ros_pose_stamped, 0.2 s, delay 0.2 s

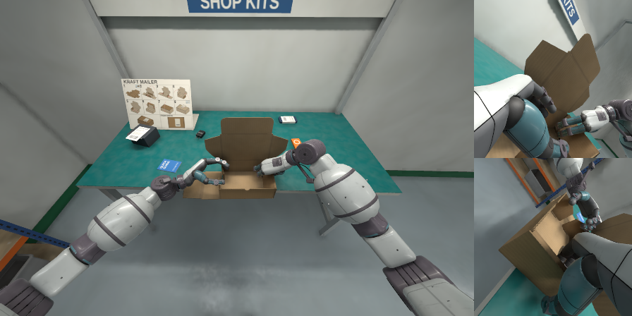R 646 -152 833, 39 -2 -92, -2 100 -3, 45, tips 22 26 153, 30 92 154, 6 92 154. L 603 62 889, -19 -97 -15, -96 21 -17, 59, tips 27 -20 153, 30 -99 154, 7 -100 154. Base. Head 0 48. Camera 188 0 1453, 67 0 -74, 0 -100 0
right_pose: {position: {x: 0.6461, y: -0.1518, z: 0.8334}, orientation: {x: -0.014, y: 0.980, z: -0.014, w: 0.197}}
right_gripper: {position: 0.0454}
right_thumb: {thumb_x: 0.0216, thumb_y: 0.0263, thumb_z: 0.1529}
right_index: {index_x: 0.0299, index_y: 0.0925, index_z: 0.1543}
right_middle: {middle_x: 0.0059, middle_y: 0.0918, middle_z: 0.1544}
left_pose: {position: {x: 0.6026, y: 0.0616, z: 0.8890}, orientation: {x: 0.429, y: -0.625, z: 0.458, w: 0.463}}
left_gripper: {position: 0.0588}
left_thumb: {thumb_x: 0.0267, thumb_y: -0.0200, thumb_z: 0.1535}
left_index: {index_x: 0.0300, index_y: -0.0987, index_z: 0.1543}
left_middle: {middle_x: 0.0074, middle_y: -0.0997, middle_z: 0.1543}
base: {forward: 0.0000, left: 0.0000, turn_left: 0.000}
head: {pan: 0.000, tilt: 0.836}

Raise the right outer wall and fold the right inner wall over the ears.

right_pose: {position: {x: 0.6473, y: -0.1568, z: 0.8266}, orientation: {x: -0.015, y: 0.980, z: -0.015, w: 0.199}}
right_gripper: {position: 0.0544}
right_thumb: {thumb_x: 0.0217, thumb_y: 0.0204, thumb_z: 0.1529}
right_index: {index_x: 0.0296, index_y: 0.0968, index_z: 0.1551}
right_middle: {middle_x: 0.0059, middle_y: 0.0950, middle_z: 0.1544}
left_pose: {position: {x: 0.6033, y: 0.0617, z: 0.8881}, orientation: {x: 0.430, y: -0.625, z: 0.458, w: 0.463}}
left_gripper: {position: 0.0612}
left_thumb: {thumb_x: 0.0212, thumb_y: -0.0172, thumb_z: 0.1534}
left_index: {index_x: 0.0300, index_y: -0.0983, index_z: 0.1544}
left_middle: {middle_x: 0.0056, middle_y: -0.0989, middle_z: 0.1543}
head: {pan: 0.000, tilt: 0.834}
